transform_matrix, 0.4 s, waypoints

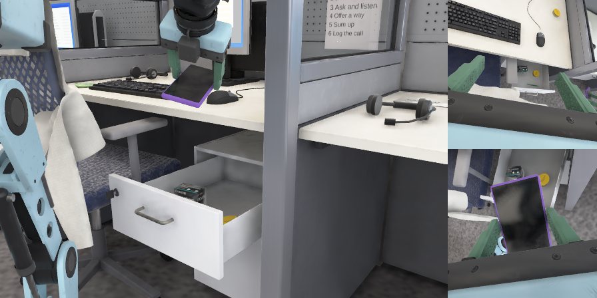R 6 -439 450, 64 -2 -77, -31 -92 -23, 71. L 417 -40 727, 33 -70 -64, -77 -59 25, 110. Camera -756 -415 530, 96 -9 -28, -10 -100 -1
right matrix: 0.709 -0.306 0.635 0.006 -0.384 -0.923 -0.016 -0.439 0.591 -0.233 -0.772 0.450; gripper: 0.071
left matrix: 0.546 -0.772 0.327 0.417 -0.410 -0.586 -0.699 -0.040 0.731 0.248 -0.636 0.727; gripper: 0.110

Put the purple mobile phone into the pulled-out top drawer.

right matrix: 0.672 -0.486 0.559 0.022 -0.443 -0.868 -0.223 -0.392 0.594 -0.098 -0.799 0.414; gripper: 0.061
left matrix: 0.546 -0.771 0.327 0.418 -0.409 -0.586 -0.699 -0.040 0.731 0.248 -0.636 0.727
